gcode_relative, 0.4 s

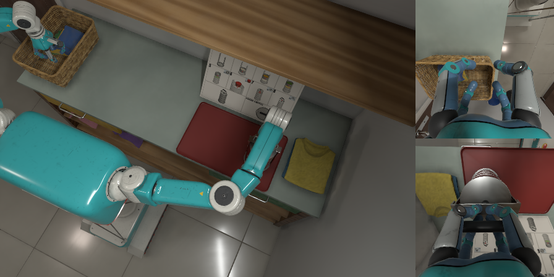R 397 -623 230, 0 -1 -100, 71 70 -1, 14, tips 0 -15 123, 11 0 123, 0 12 124, -14 0 123. L 386 287 282, -1 1 -100, -71 -71 0, 46, tips 0 30 123, 29 0 123, 0 -29 123, -30 0 123. Base. Camera -44 -583 1330, 31 14 -94, 40 -92 0

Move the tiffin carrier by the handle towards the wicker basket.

T1 G91 G1 X0.0 Y0.0 Z0.0 A0.0 B0.0 C0.0 S0.6
T1 M100 (thumb) 0.0 6.2 -0.2
T1 M100 (index) -4.9 0.0 0.2
T1 M100 (middle) 0.0 -5.7 0.2
T1 M100 (ring) 6.3 0.0 0.3
T2 G91 G1 X0.0 Y0.0 Z0.0 A0.0 B0.0 C0.0 S46.5
